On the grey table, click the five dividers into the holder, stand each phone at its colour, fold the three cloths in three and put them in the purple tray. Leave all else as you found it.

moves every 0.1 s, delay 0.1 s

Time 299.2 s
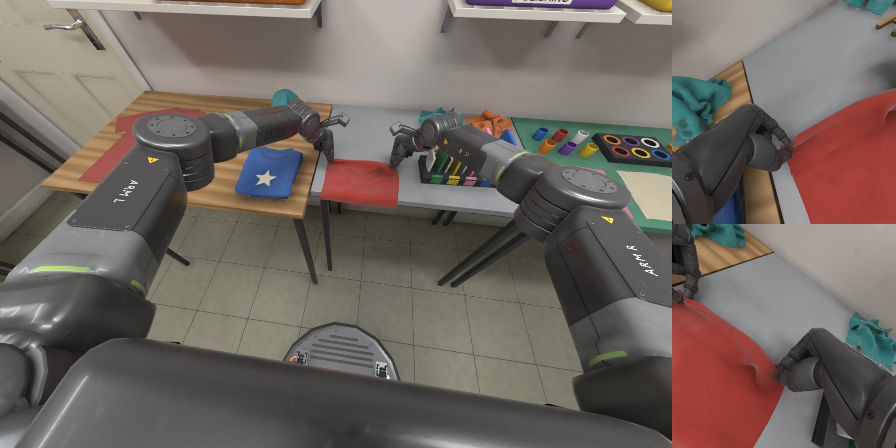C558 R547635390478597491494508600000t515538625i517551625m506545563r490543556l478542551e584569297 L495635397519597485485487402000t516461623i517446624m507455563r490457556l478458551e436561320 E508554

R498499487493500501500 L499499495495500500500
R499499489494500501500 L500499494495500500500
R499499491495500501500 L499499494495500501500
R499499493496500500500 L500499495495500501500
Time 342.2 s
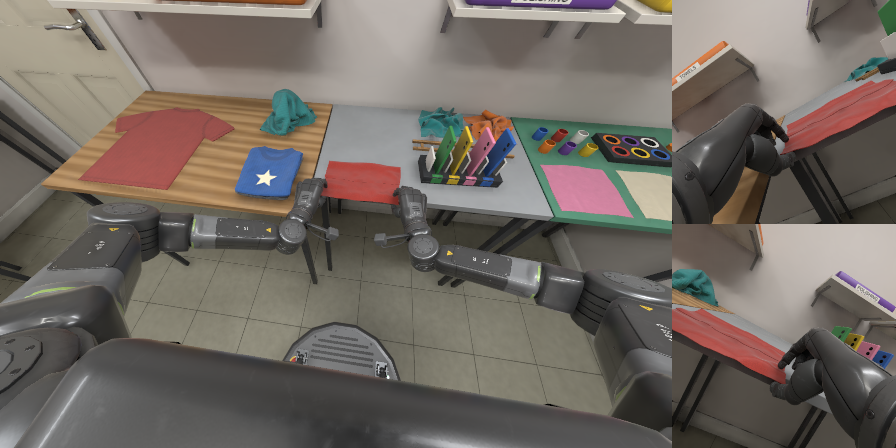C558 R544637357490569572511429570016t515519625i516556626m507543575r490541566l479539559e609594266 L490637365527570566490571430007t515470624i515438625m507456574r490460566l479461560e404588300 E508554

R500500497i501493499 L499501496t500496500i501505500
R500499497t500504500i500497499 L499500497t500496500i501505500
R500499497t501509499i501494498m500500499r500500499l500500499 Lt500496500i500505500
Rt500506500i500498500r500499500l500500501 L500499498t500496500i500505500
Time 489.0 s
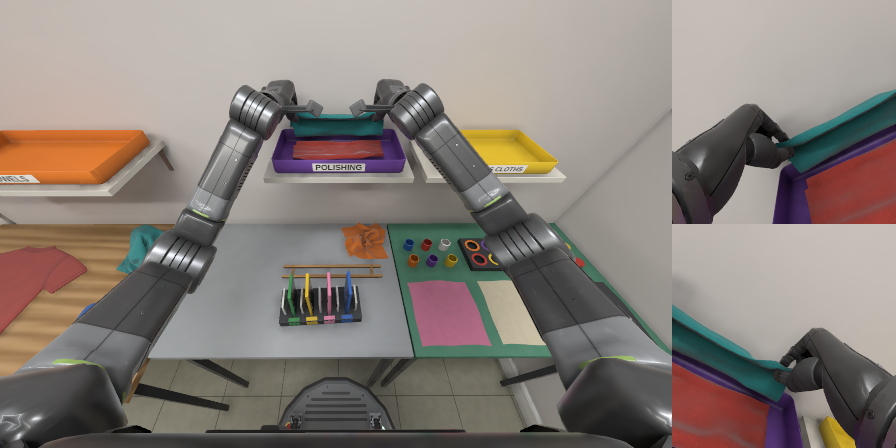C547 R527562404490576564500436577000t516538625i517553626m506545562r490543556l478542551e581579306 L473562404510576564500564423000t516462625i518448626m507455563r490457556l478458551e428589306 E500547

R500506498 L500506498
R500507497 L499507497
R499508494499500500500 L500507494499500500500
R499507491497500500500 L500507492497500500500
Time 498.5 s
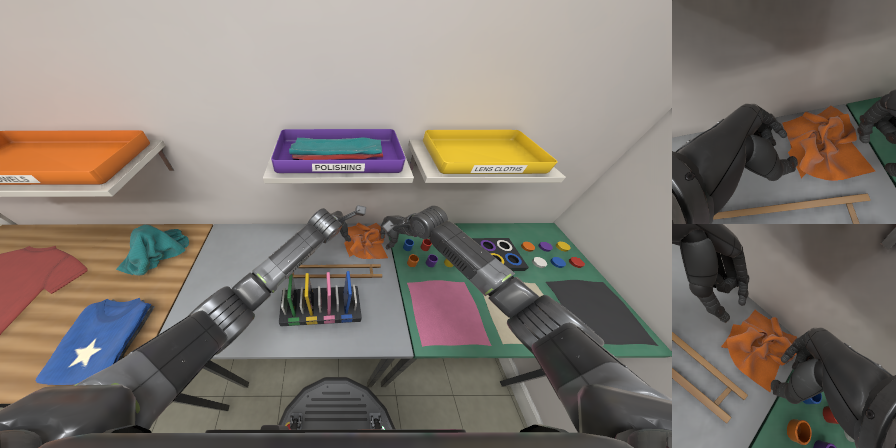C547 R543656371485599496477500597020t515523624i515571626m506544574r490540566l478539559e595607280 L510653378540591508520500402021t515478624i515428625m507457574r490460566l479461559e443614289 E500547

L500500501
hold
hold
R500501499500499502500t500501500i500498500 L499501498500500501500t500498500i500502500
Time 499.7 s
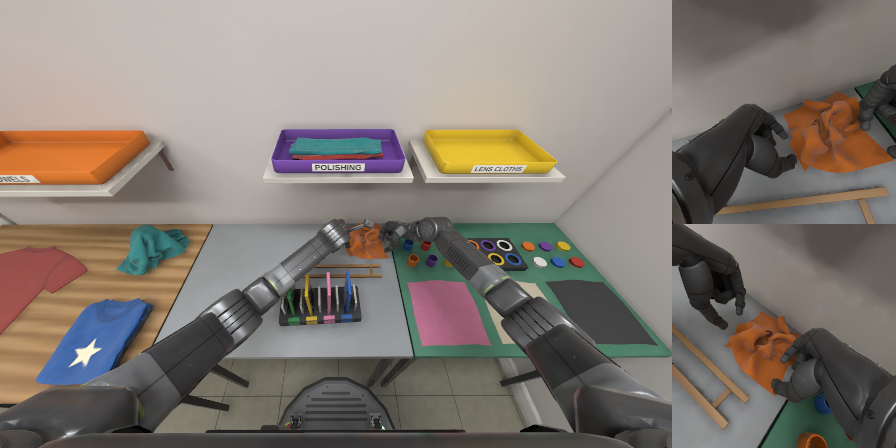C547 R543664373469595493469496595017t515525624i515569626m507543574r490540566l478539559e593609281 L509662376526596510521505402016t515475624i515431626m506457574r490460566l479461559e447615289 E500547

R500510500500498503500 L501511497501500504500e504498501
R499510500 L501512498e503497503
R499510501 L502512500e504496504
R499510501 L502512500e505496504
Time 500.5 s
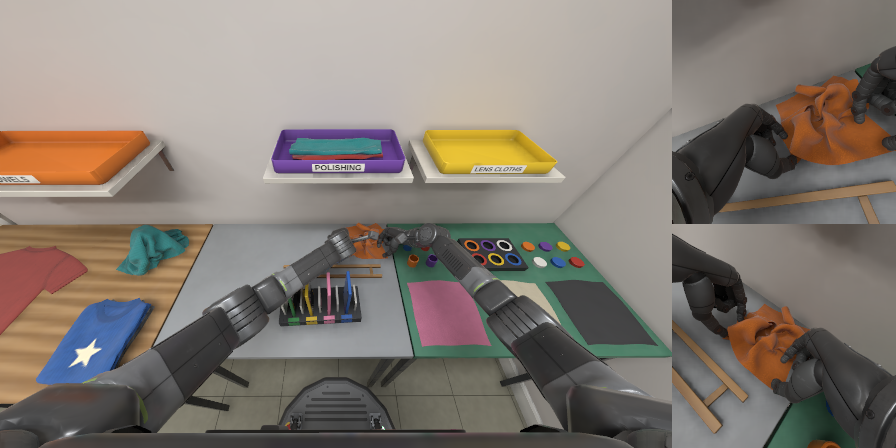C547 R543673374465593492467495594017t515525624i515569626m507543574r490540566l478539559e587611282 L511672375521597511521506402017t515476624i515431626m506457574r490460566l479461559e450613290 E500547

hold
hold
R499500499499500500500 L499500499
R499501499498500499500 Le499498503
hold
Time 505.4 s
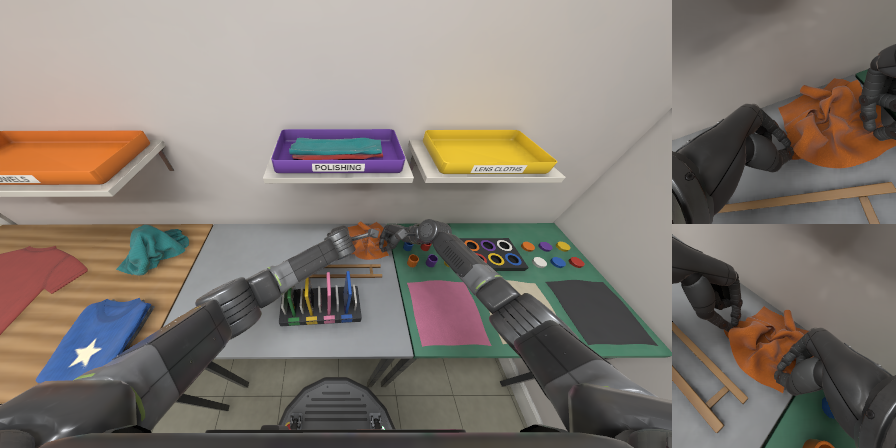C547 R544669374466593491467497594000t515539624i517553624m507544565r490542558l479541552e589610283 L511669376521597512521507402000t516462623i517447624m506455563r490457556l478458551e447610293 E500547

Rl500500501e503497502 L499495499
hold
Rr500500501
hold
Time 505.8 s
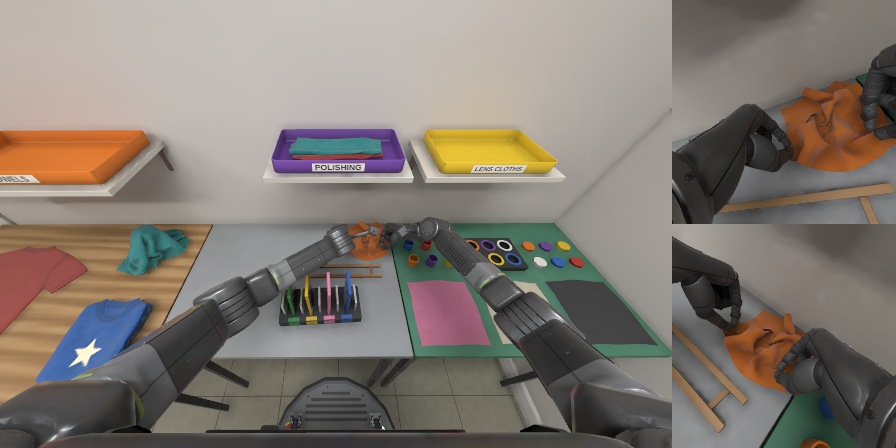C547 R543667374466593491467497594000t515539624i517553624m507545567r490542559l478541553e590608283 L510667375521597512521507402000t516462623i517447624m506455563r490457556l478458551e446610294 E500547

hold
R499495499501501500500 L497496499
R499491499501502499500 L494491499500501500500
R499486499502504498500 L491486499500503501500
R498483498503504498500 L490484499500503501500
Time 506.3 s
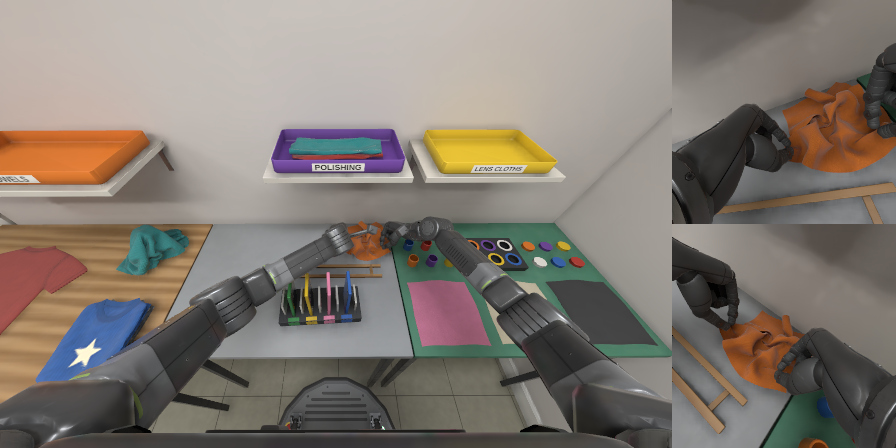C547 R543664374467594493470496595000t515539624i517553624m507545567r490542560l478541554e592608282 L509664375520597511519507402000t516462623i517447624m506455563r490457556l478458551e443610294 E500547

R498480498503505498500 L488481500501503500500e483494504
R498478499503505498500 L487479500501504500500e481493505
R497477499503505497500 L486478499501504501500
R498477499504506497500 L487479498501504501500
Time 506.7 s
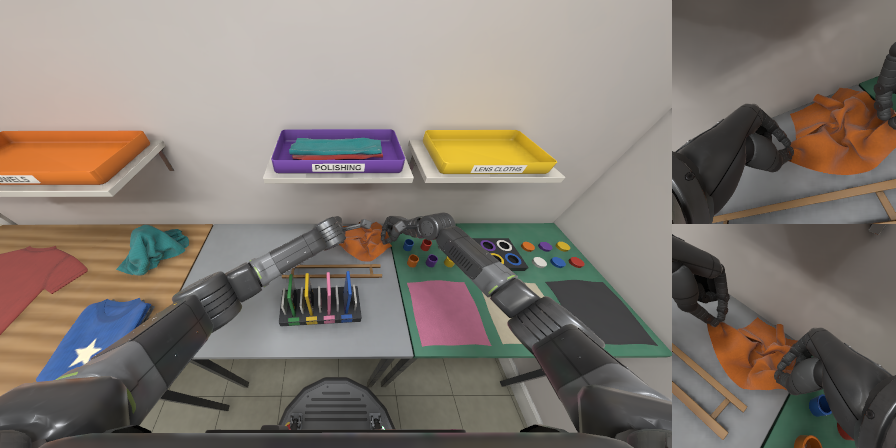C547 R543656374470595500477493597000t515539624i517553624m507545567r490542560l478541554e596607280 L503656376520597511513509401000t516462623i517447624m506455563r490457556l478458551e435607295 E500547

R498477498505506498500 L487478498502504501500
R498478497505505498500 L487478498503504501500
R497478497506505497500 L488477497505503501500
R497477498507505497500 L488478496506503501500
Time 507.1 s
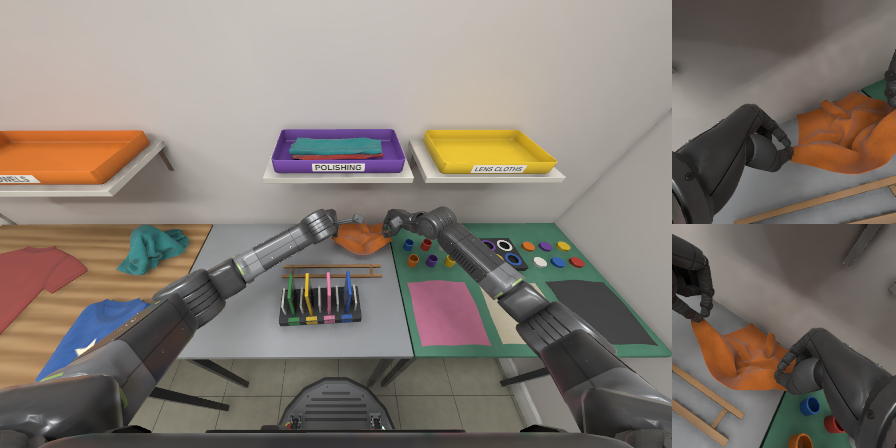C547 R543647374473596508484487598000t515539624i517553624m507545567r490542560l478541554e598607278 L499648375519597514508513401000t516462623i517447624m506455563r490457556l478458551e429606296 E500547

R497477498507505498500 L487478496506503501500
R497478497507505498500 L487479497506503502500e481493499
R497480497506504498500 L489480497506503502500
R497482498505504498500 L491482497505503501500
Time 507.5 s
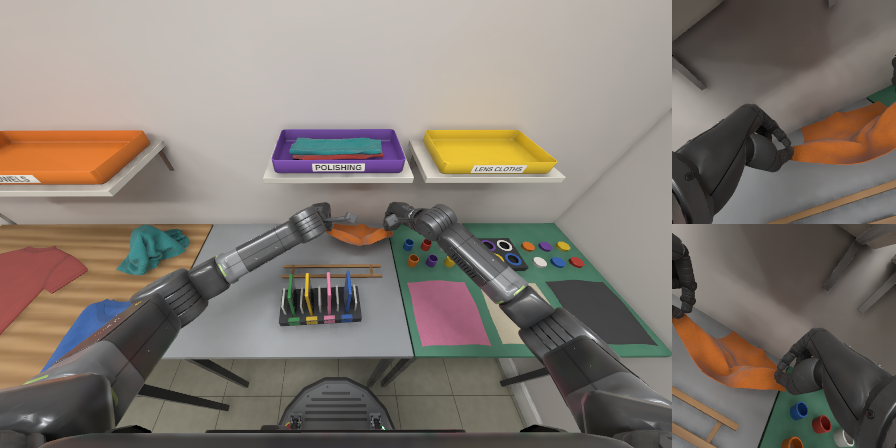C547 R542638374477595520491477597000t515539624i516553624m507545567r490542560l478541554e599609276 L494639375517596522503522403000t516462623i517447624m506455563r490457556l478458551e421604295 E500547

R498486498504504498500 L492485497504502500500
R498488498504503498500 L493488498503502500500
L496493498
R499497499501500500500
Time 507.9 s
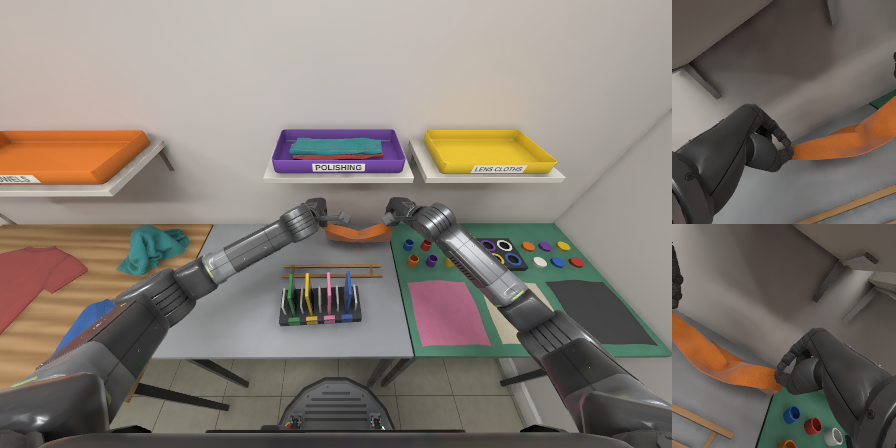C547 R542633374481594527495471596000t515539624i517553624m507545567r490542560l478541554e598610275 L491633374518595527500527404000t516462623i517447624m506455563r490457556l478458551e416603294 E500547

hold
hold
hold
hold
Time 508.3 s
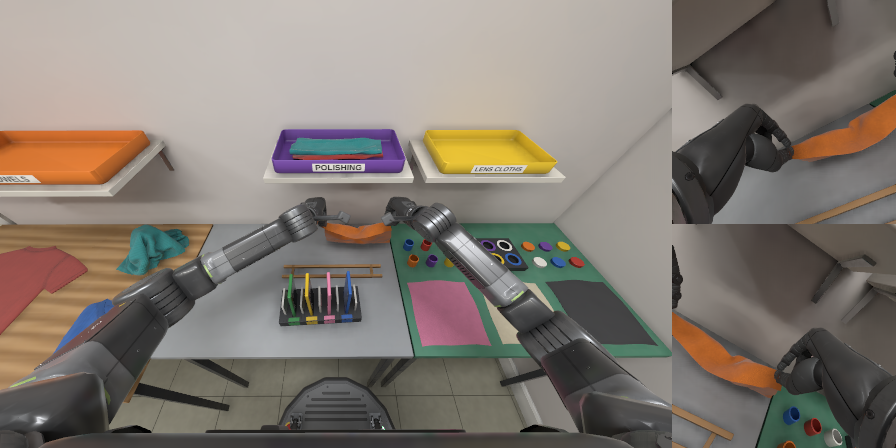C547 R542633374481594527495471596000t515539624i517553624m507545567r490542560l478541554e598610275 L491633374518595527500527404000t516462623i517447624m506455563r490457556l478458551e416603294 E500547

hold
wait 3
R499498498 L500498498501500500500
R499494496501501500500 L499495496502500500500
R500490493503501500500 L497491493503500500500
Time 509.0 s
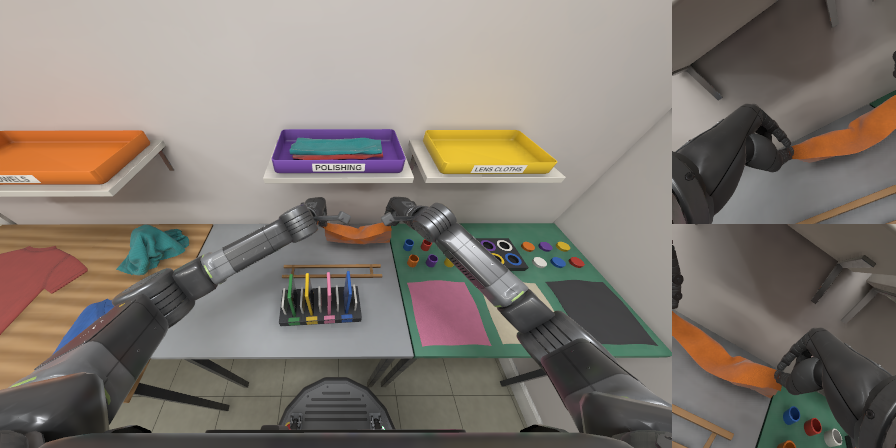C547 R542632374481594528495471596000t515539624i517553624m507545567r490542560l478541554e598610274 L491632373518594528500528404000t516462623i517447624m506455563r490457556l478458551e415603293 E500547

R500486489505501500500 L497486490505500500500
R499483487506502500500e507501492 L497483487506500500500
R499480485506503500500 L496480485507500500500
R499479484506502500500 L496479484507500500500
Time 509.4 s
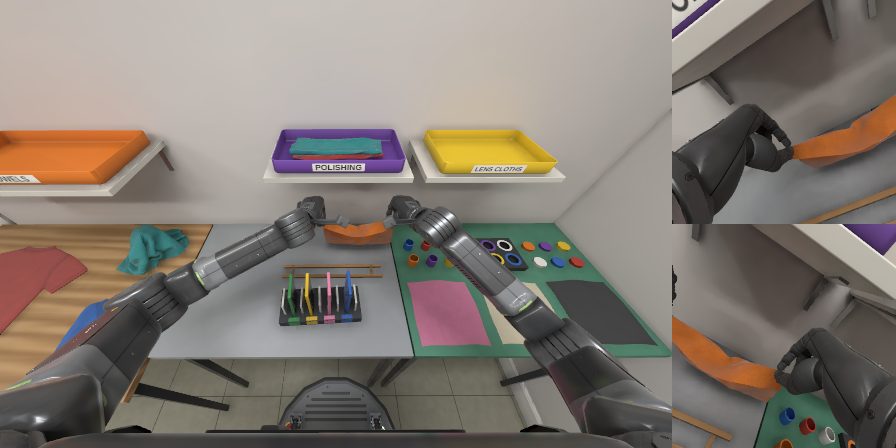C547 R542626370482592535497464593000t515539624i517553624m507545567r490542560l478541554e600610272 L490626370518592535500535406000t516462623i517447624m506455563r490457556l478458551e413603292 E500547

R499479482505502500500 L496479483505500501500e491497497
R500479482503501500500 L497480482503500500500e492495499
R500480481 L498480481502500500500
R500481480 L499481480
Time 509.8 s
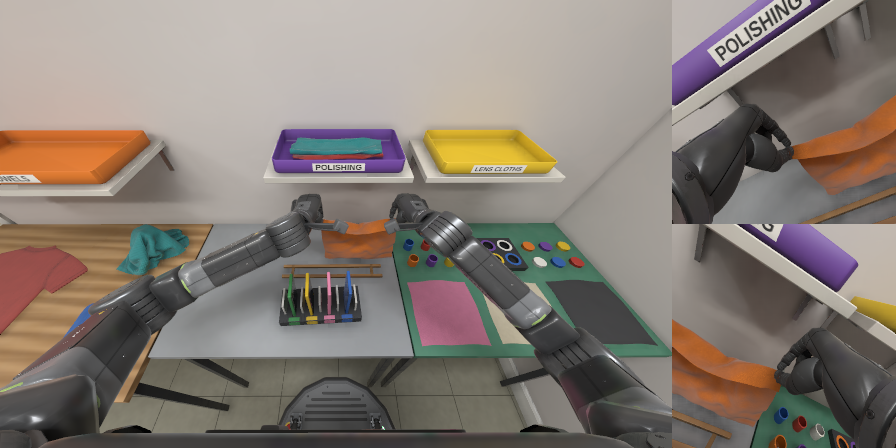C547 R542617363483590541500458591000t515539624i517553624m507545567r490542560l478541554e603611268 L488618363518590541500542409000t516462623i517447624m506455563r490457556l478458551e409603290 E500547

R499481480 L499481481499500500500
R499481482499500500500 L499480482
R499479485 L499478484499500500500
R500476487499500500500 L499477487
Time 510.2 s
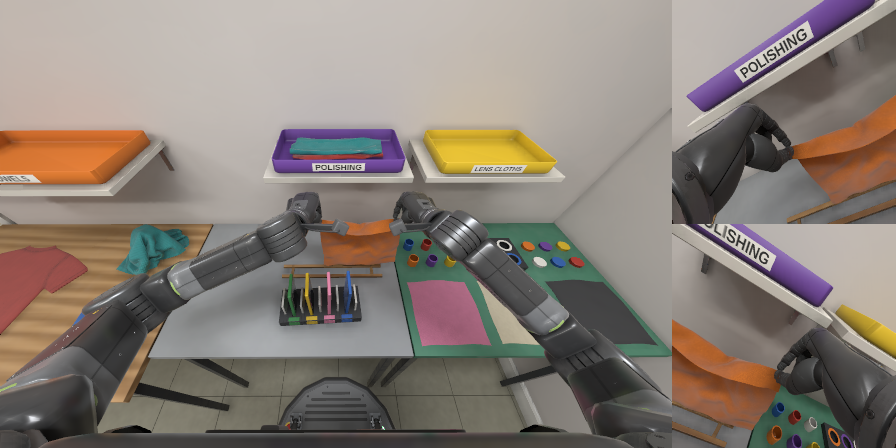C547 R542609355483590540500459591000t515539624i517553624m507545567r490542560l478541554e605609267 L488609355518590540500541409000t516462623i517447624m506455563r490457556l478458551e407601290 E500547

R500475490 L499476490499500500500e501489509
R500474492499500500500 L499474492
R499473494499500500500 L500473494499500500500
R499473495 L500473495
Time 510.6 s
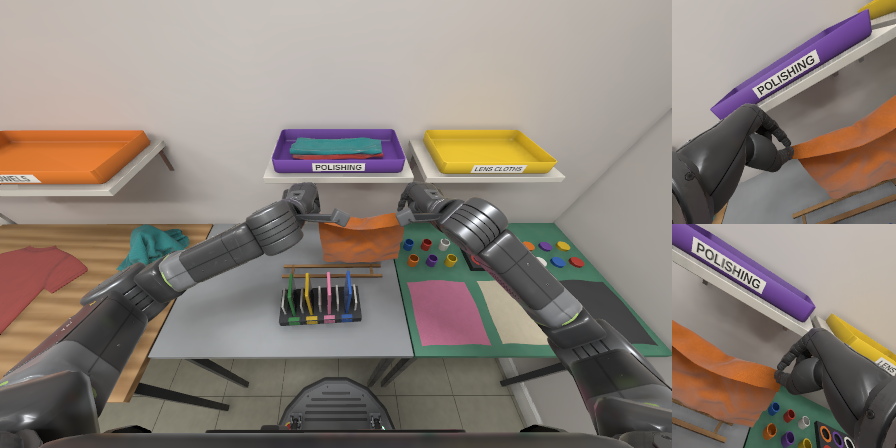C547 R542599351483590539500460592000t515539624i517553624m507545567r490542560l478541554e607606270 L488599351517590539500540408000t516462623i517447624m506455563r490457556l478458551e407597294 E500547

R499473496499500500500 L500473496499500500500
R500473497 L499472497
R499473498499500499500 L499472498499500500500
R499473499 L500473499e505483512
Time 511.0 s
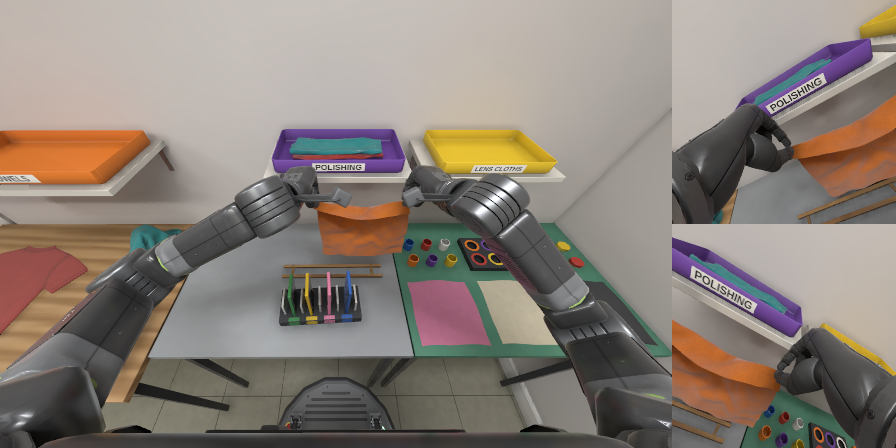C547 R542588350483591538500461592000t515539624i517553624m507545567r490542560l478541554e606601277 L488588350517591538500539408000t516462623i517447624m506455563r490457556l478458551e410593298 E500547

R499474499499500500500 L499475499
R499477499 L499478499499500500500
R499481499 L499481499
R500486499 L500486499
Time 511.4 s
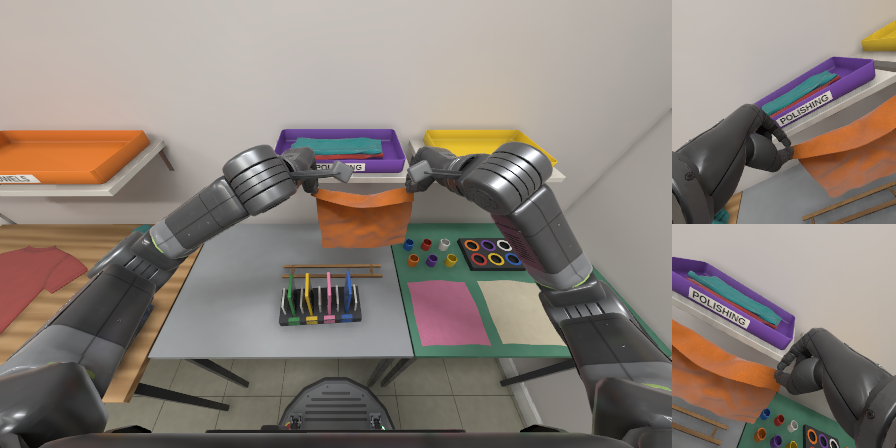C547 R542578350483591537500462593000t515539624i517553624m507545567r490542560l478541554e604596284 L488578350518591537500537407000t516462623i517447624m506455563r490457556l478458551e412586303 E500547

R500492499 L500492499
hold
hold
hold
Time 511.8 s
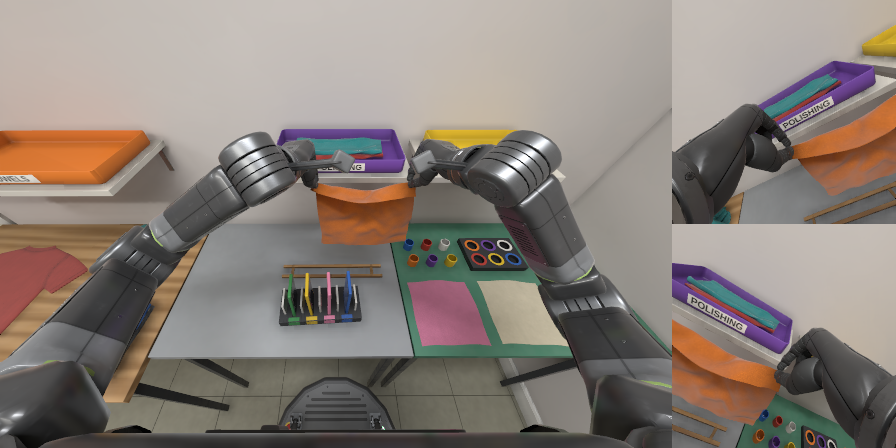C547 R542575350483591537500462593000t515539624i517553624m507545567r490542560l478541554e603594286 L488575350517591537500537407000t516462623i517447624m506455563r490457556l478458551e414584304 E500547

hold
L499499498
hold
hold
L499499499
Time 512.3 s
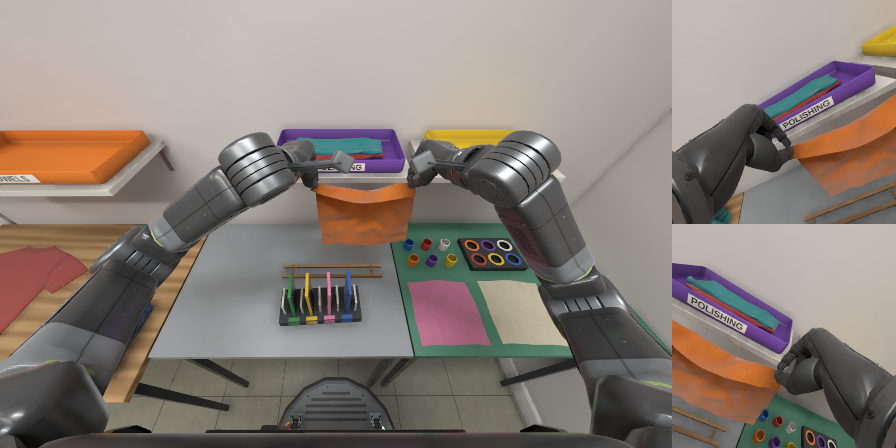C547 R542575350483591537500462593000t515539624i517553624m507545567r490542560l478541554e603594286 L488575350518591537500537407000t516462623i517447624m506455563r490457556l478458551e414584304 E500547

B499503500
B498511500
B496521500
B493531501
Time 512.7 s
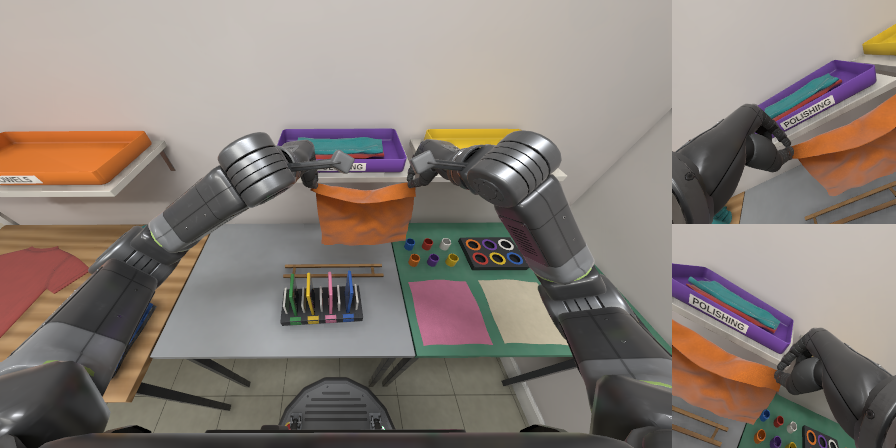C547 R541575350482591537500462593000t515539624i517553624m507545567r490542560l478541554e602594286 L487575350517591537500537407000t516462623i517447624m506455563r490457556l478458551e413584304 E500547

B491540501
R495497497 B490547501
B489553501
B488558501
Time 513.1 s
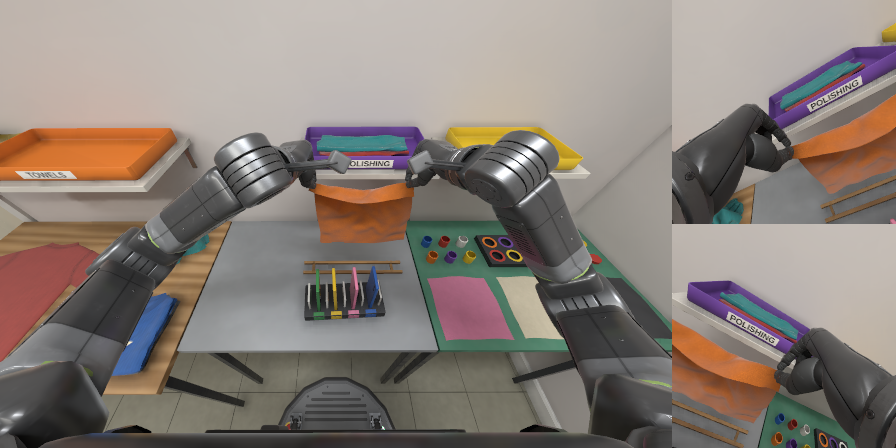C547 R541575350483591537500462593000t515539624i517553624m507545567r490542560l478541554e605594287 L487575350518591537500537407000t516462623i517447624m506455563r490457556l478458551e415584304 E500547

B487561501
B486563501
B486564501
B487562501
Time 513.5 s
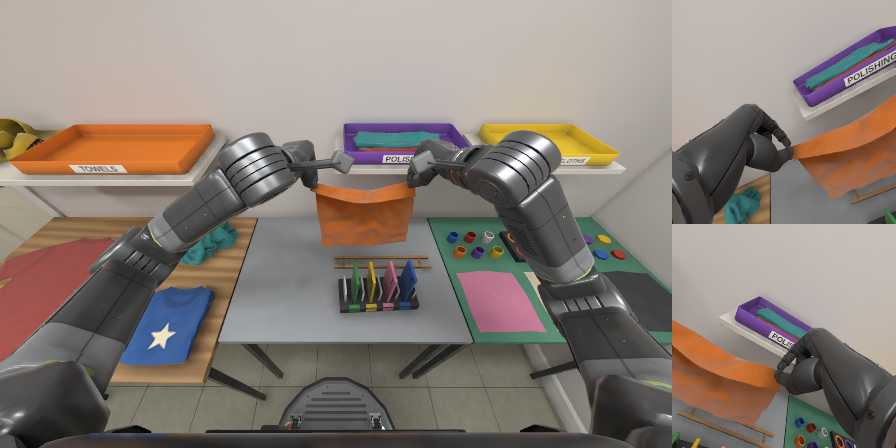C547 R541575350483591537500462593000t515539624i517553624m507545567r490542560l478541554e603594286 L488575350517591537500537407000t516462623i517447624m506455563r490457556l478458551e413584304 E500547

B487559501
B488555501
B490548501
B491541501
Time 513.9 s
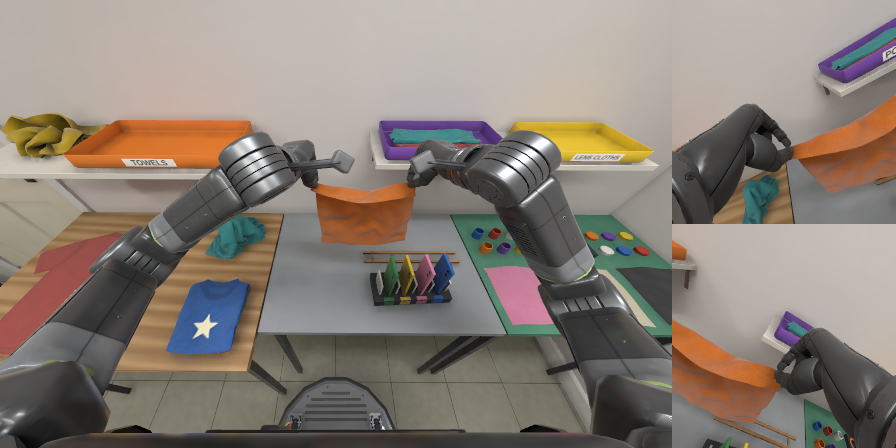C547 R542575350483591537500462593000t515539624i517553624m507545567r490542560l478541554e607594287 L488575350518591537500537407000t516462623i517447624m506455563r490457556l478458551e417584305 E500547

B493534500
B495525500
B497515500
B497505500
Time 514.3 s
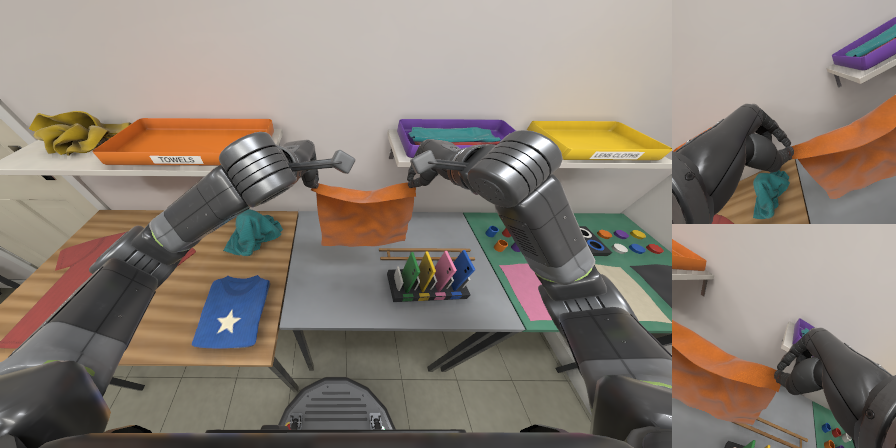C547 R542575350483591537500462593000t515539624i517553624m507545567r490542560l478541554e605594286 L488575350518591537500537407000t516462623i517447624m506455563r490457556l478458551e416584305 E500547

B492501500
B480501500
B466502500
B455503500
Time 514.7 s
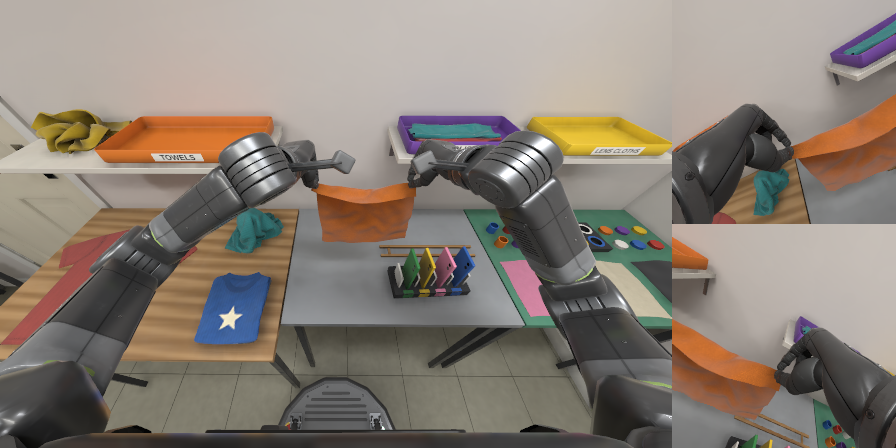C548 R541576349483591537500463593000t515539624i517553624m507545567r490542560l478541554e602594284 L488576349517592536500537407000t516462623i517447624m506455563r490457556l478458551e413584303 E500547

B447504500
B442505500
B440505500
B443504500
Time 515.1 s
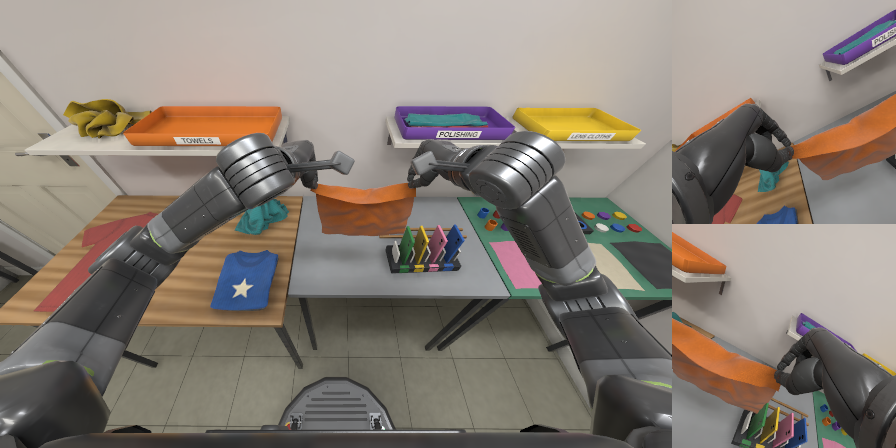C547 R542575350483591537500462592000t515539624i517553624m507545567r490542560l478541554e603594286 L488575350518591537500538407000t516462623i517447624m506455563r490457556l478458551e414584305 E500547

B450503500
B459503500
B470502500
B482501500
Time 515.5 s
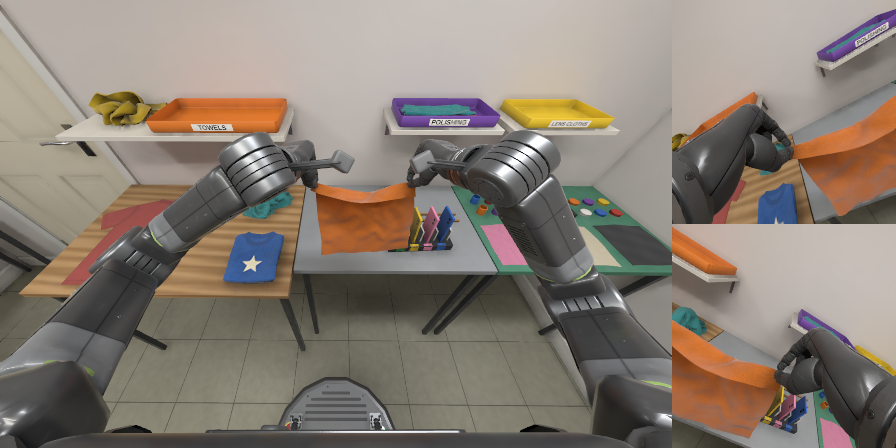C547 R542575350483591538500462592000t515539624i517553624m507545567r490542560l478541554e603594288 L488575350518591537500538407000t516462623i517447624m506455563r490457556l478458551e414584306 E500547

hold
hold
hold
hold
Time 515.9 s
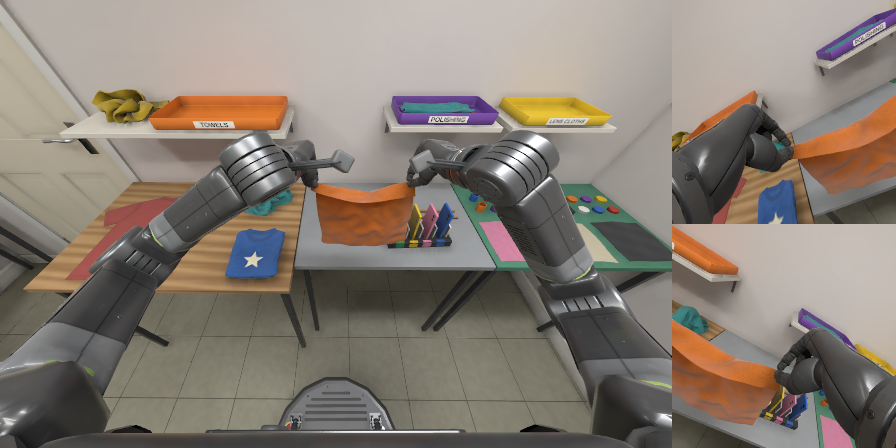C547 R542575350483591537500462593000t515539624i517553624m507545567r490542560l478541554e603594285 L488576350517591537500537407000t516462623i517447624m506455563r490457556l478458551e413584303 E500547

hold
hold
hold
hold
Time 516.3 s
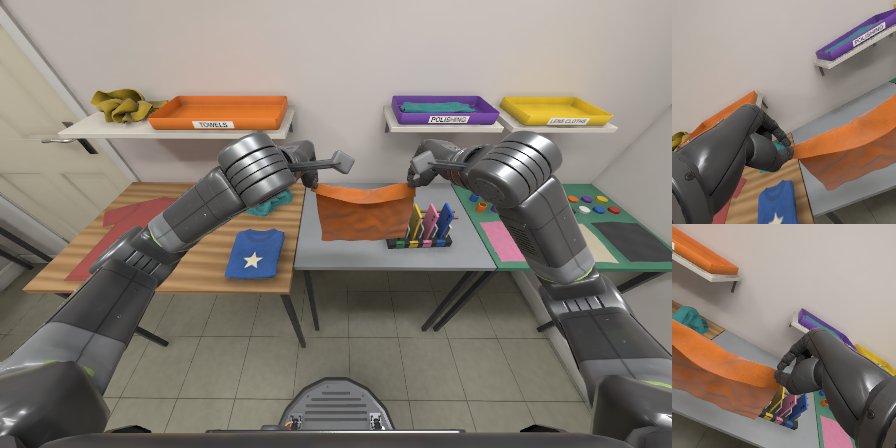C547 R542575350483591537500462592000t515539624i517553624m507545567r490542560l478541554e603594286 L488575350518591537500538407000t516462623i517447624m506455563r490457556l478458551e413584304 E500547

hold
hold
hold
hold
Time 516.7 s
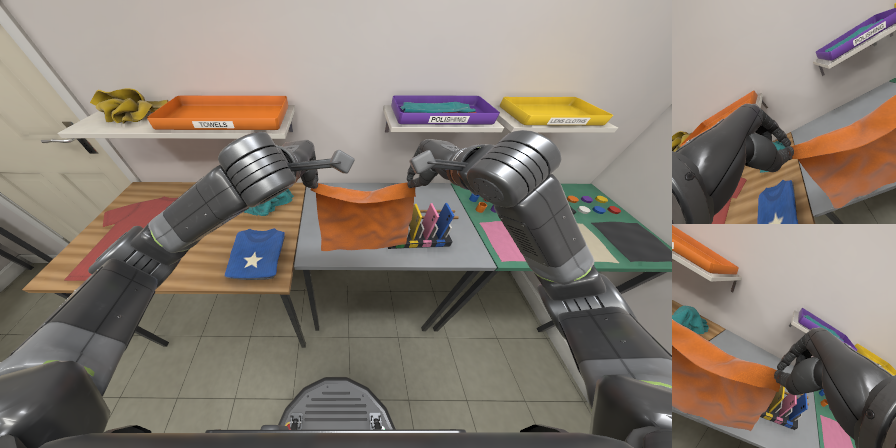C547 R542575350483591537500462593000t515539624i517553624m507545567r490542560l478541554e603594286 L488575350517591537500537407000t516462623i517447624m506455563r490457556l478458551e413584304 E500547

hold
hold
hold
hold
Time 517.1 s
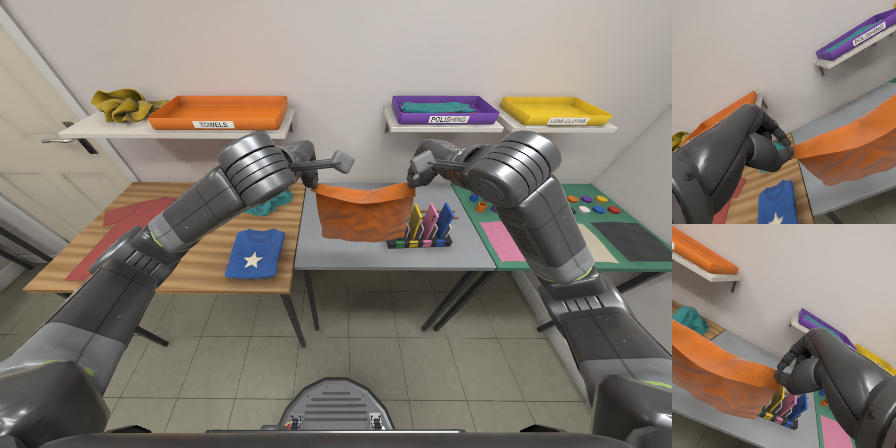C547 R542575350483591537500462593000t515539624i517553624m507545567r490542560l478541554e603594286 L488575350518591537500537407000t516462623i517447624m506455563r490457556l478458551e413584304 E500547

hold
hold
hold
hold
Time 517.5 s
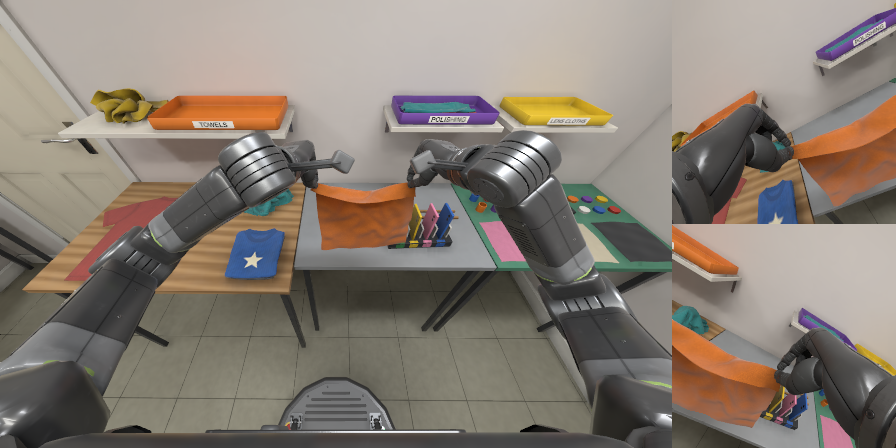C547 R542575350483591537500462593000t515539624i517553624m507545567r490542560l478541554e603594286 L488575350518591537500537407000t516462623i517447624m506455563r490457556l478458551e413584304 E500547

hold
hold
hold
hold
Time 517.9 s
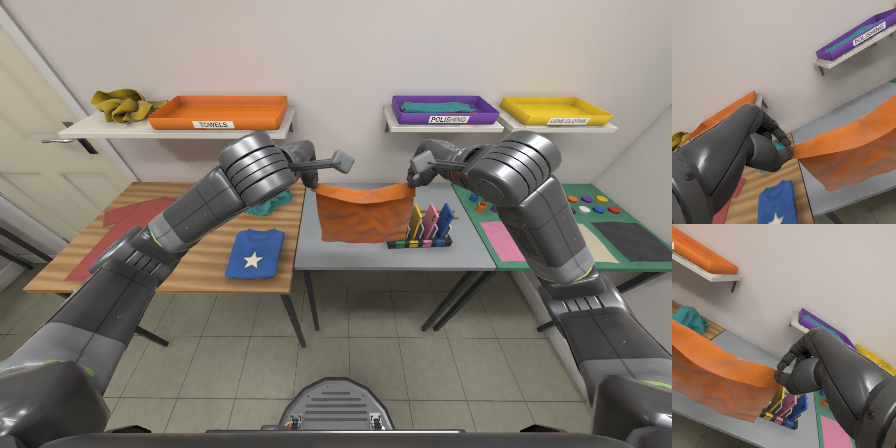C547 R542575350483591537500462593000t515539624i517553624m507545567r490542560l478541554e603594286 L488575350518591537500537407000t516462623i517447624m506455563r490457556l478458551e413584304 E500547

hold
hold
hold
hold
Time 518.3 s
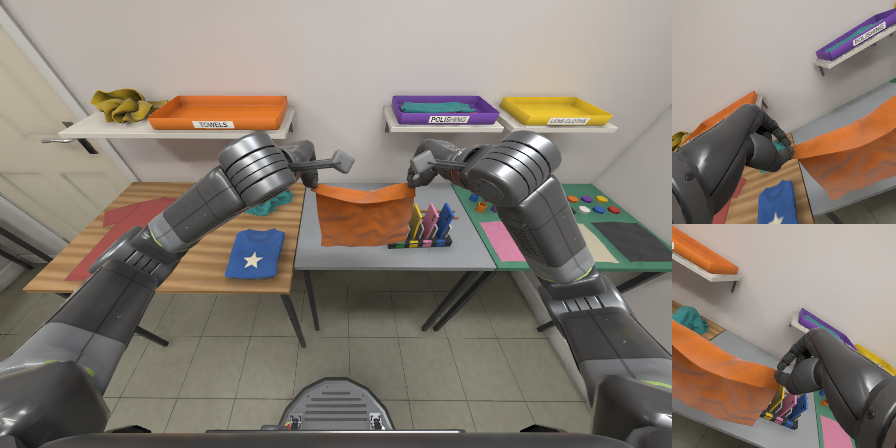C547 R542575350483591537500462593000t515539624i517553624m507545567r490542560l478541554e603594286 L488575350518591537500537407000t516462623i517447624m506455563r490457556l478458551e413584304 E500547

hold
hold
hold
hold
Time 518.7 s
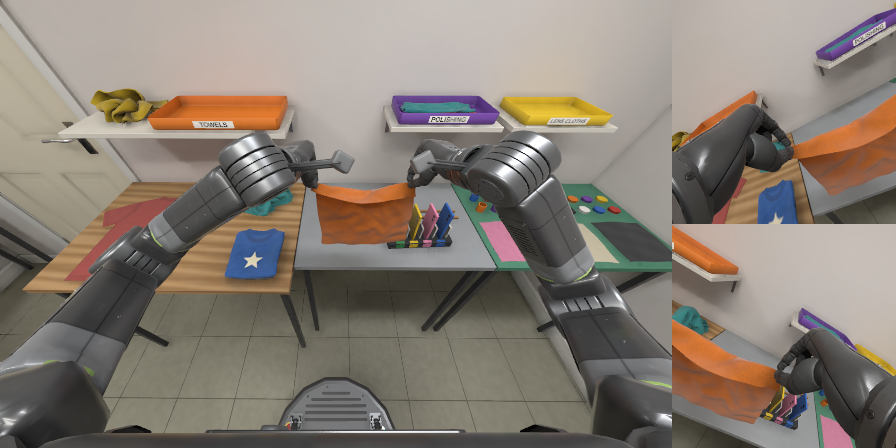C547 R542575350483591537500462593000t515539624i517553624m507545567r490542560l478541554e603594286 L488575350518591537500537407000t516462623i517447624m506455563r490457556l478458551e413584304 E500547

hold
hold
R499500498 L499500498
R499504498e498508500 L499504498e506513499
